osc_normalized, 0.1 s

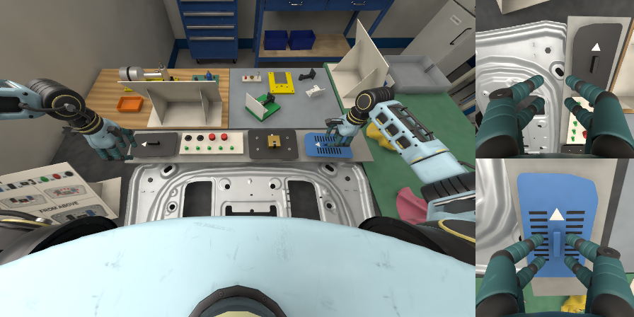R 477 -404 64, 0 0 -100, 100 -2 0, 29, tips 19 -23 131, 19 22 131, -19 22 131, -19 -22 131. L 366 370 173, 1 0 -100, 100 1 1, 29, tips 19 22 131, 19 -23 131, -19 -23 131, -19 23 131. Base. Head 0 64. Camera 115 -1 634, 43 0 -90, 0 -100 0

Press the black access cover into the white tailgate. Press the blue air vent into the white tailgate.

[0.000, 0.000, 0.000, 0.000, 0.000, 0.000, 0.48, 0.000, 0.000, 0.000, 0.000, 0.000, 0.000, 0.000, 0.000, 0.000, 0.000, 0.000, 0.000, 0.041, 0.088, 0.006, 0.006, -0.034, 0.027, 0.48, 0.000, 0.000, 0.000, 0.000, 0.000, 0.000, 0.000, 0.000, 0.000, 0.000, 0.000, 0.000, 0.000, 0.000, 0.000, 0.000, 0.000]
